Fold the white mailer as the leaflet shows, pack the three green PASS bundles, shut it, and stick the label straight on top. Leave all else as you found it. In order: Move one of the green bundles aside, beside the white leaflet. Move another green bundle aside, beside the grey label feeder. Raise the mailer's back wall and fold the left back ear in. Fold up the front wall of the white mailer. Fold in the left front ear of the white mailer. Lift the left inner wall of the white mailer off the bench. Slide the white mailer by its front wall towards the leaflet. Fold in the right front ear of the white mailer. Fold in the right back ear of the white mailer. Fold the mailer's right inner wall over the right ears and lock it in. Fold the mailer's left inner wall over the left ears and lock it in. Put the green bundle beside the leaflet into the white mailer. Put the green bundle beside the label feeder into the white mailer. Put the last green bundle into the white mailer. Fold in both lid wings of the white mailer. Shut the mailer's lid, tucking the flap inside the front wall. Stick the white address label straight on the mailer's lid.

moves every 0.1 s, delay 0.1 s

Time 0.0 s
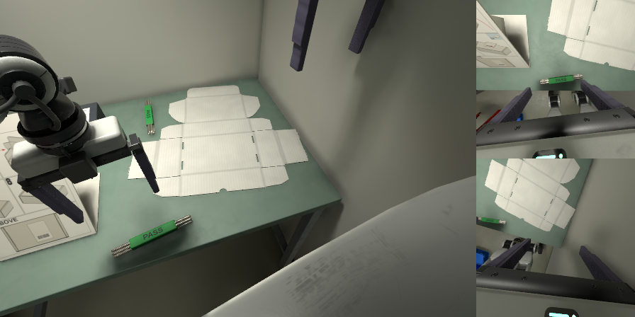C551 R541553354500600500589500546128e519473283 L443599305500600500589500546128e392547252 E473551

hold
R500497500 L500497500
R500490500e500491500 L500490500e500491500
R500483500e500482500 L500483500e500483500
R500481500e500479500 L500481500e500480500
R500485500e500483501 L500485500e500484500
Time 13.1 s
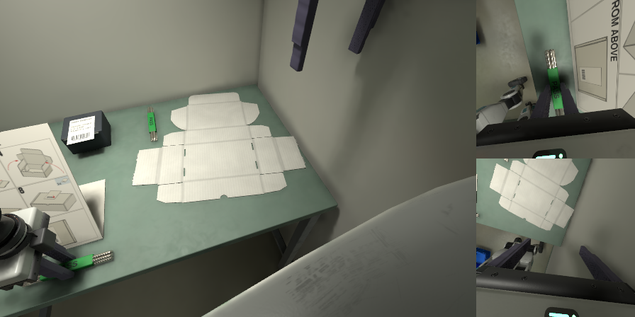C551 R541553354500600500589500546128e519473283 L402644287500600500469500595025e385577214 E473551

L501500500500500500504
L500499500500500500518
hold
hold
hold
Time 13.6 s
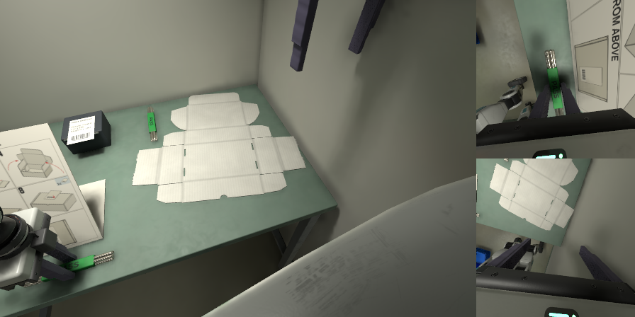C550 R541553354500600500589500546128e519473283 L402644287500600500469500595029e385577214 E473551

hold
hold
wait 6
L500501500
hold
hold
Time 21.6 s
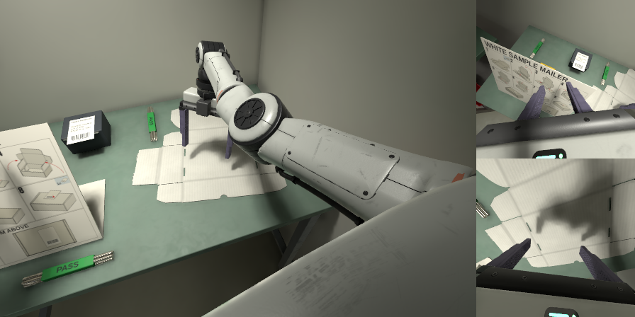C550 R478630370487597479594505465128e510560312 L379571317469584544563484576056e376547224 E473551

R511491534514505499500e506513498
R506487532515504500500e506515498
R499483530516502501500e505515496
R493480526516499502500e506515496
R486477520516497503500e507516496
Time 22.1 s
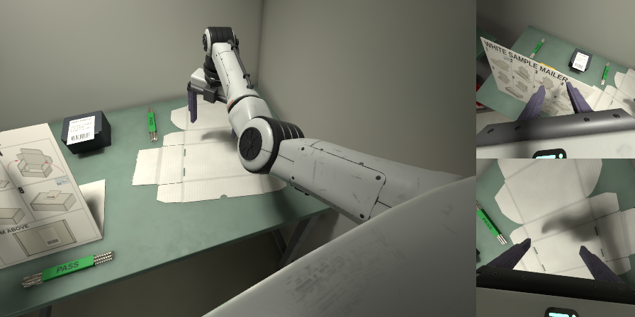C551 R480622387486599508592516463128e514568311 L379571317469584544563484576056e376547224 E473551

R479472515516495504500e507516495
R471468509517493505500e507515496
R464466500516490505500e507513496
R458467488514488506500e508513496
R453471476513486507500e508515495
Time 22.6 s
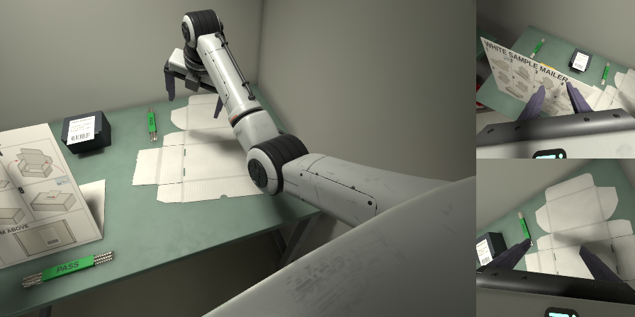C550 R465606390476591533593531482128e517574309 L379571317469584544563484576056e376547224 E473551

R451477465511484506500e508514495
R451482454508482505500e508512495
R453488445506481505500e508511495
R458494439504481505500e508511495
R464499435502481504500e508510496
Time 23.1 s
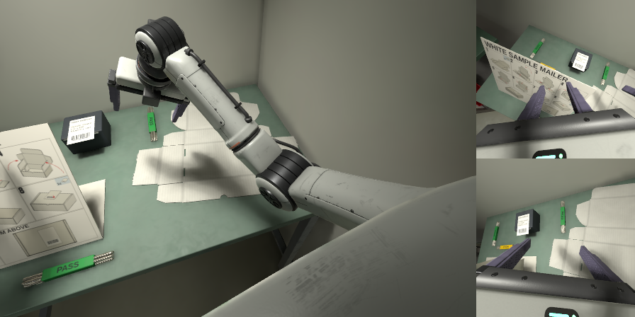C550 R439596366455581537589541519128e521582306 L379571317469584544563484576056e376547224 E473551

R470503433500481503500e507509496
R477505434499482502500e506508496
R484507437499484501500e505507497
R489508444498486500500e505506497
R493508451497487500500e504505497
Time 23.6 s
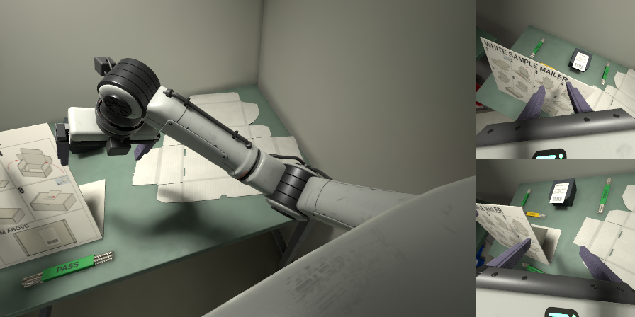C550 R425599326442579518575544549128e525588303 L379571317469584544563484576056e376547224 E473551

R496507460498490500500e504504498
R499506470498493500500e503503499
R500504480498495500500e502502499
R500502490499497500500
hold
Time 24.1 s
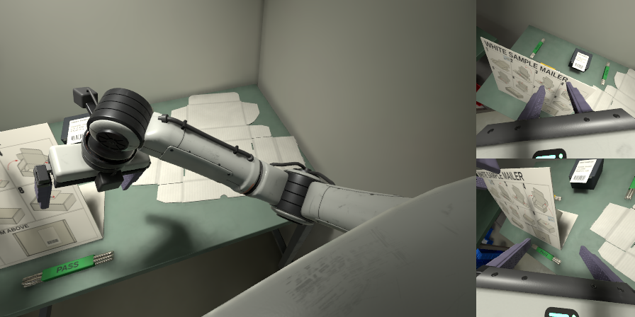C551 R424602311440580508569546557128e527589302 L379571317469584544563484576056e376547224 E473551

hold
hold
hold
hold
B507500500
B521500500
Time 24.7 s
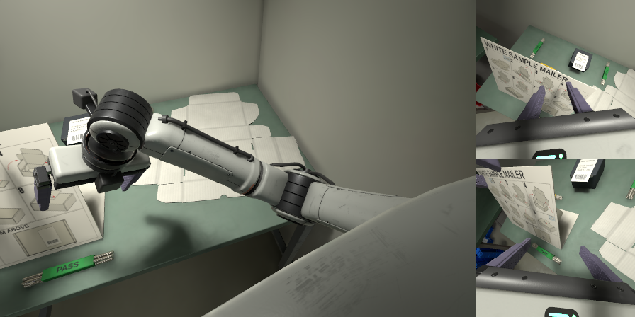C550 R424602311440580508569546557128e526589303 L379571317469584544563484576056e375547225 E473551

B533500500
B536500499
B526500499
B510500498
B501500491
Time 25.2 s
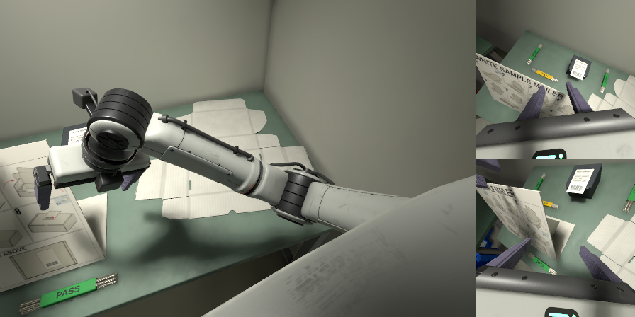C551 R424602311440580508569546556128e527589301 L379572317469585543563484576056e376547223 E473551

B500500478
L501500502 B503500463
B505500450
R501500501 B507500441
L501500500 B508499434
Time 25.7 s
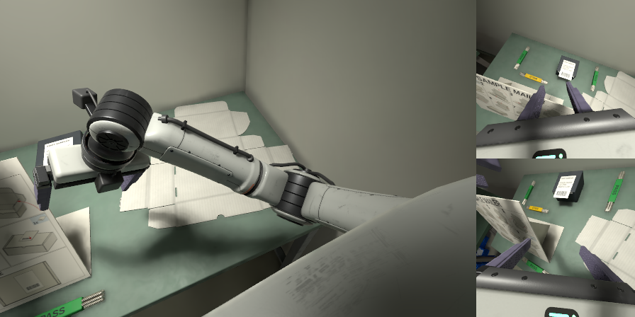C551 R424602311440580508569546557128e529589302 L379571317469584544563484576056e376547228 E473551

R501500501 L500500501 B508499430
B508499428
B508500430
B507500435
B506500443
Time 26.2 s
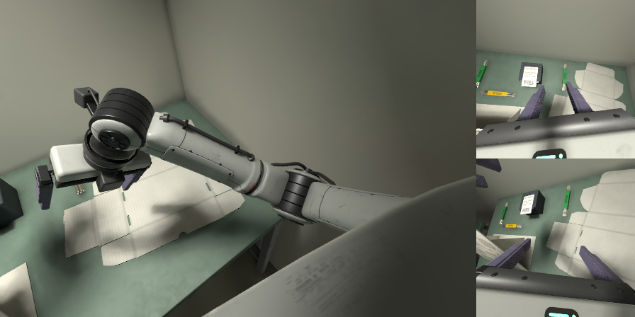C551 R424601311440580508569546557128e527589302 L379571317469584544563484576056e376547225 E473551

B505500453
B504500465
R499500499 L499500499 B502500479
hold
R499500499 L499500498
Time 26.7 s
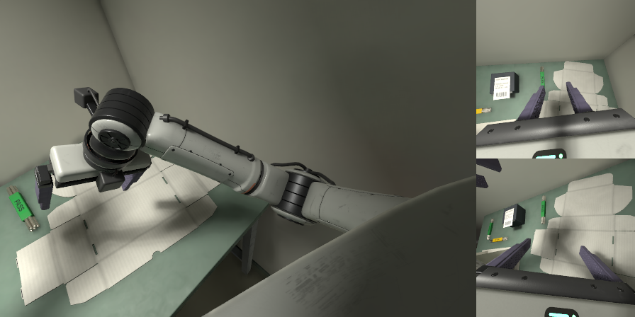C551 R424602311440580508568546557128e527589302 L379571317469584544563484576056e376547225 E473551

R499500499
hold
hold
E503500
E521500
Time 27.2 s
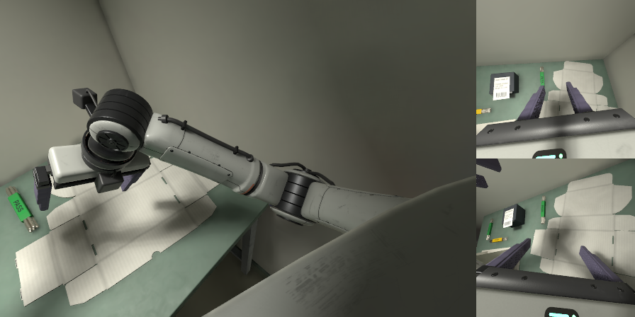C551 R423602311440580508569546557128e527589302 L379571317469584544563484576056e376547224 E473551

E552499
E585499
E607498
E611498
E595499
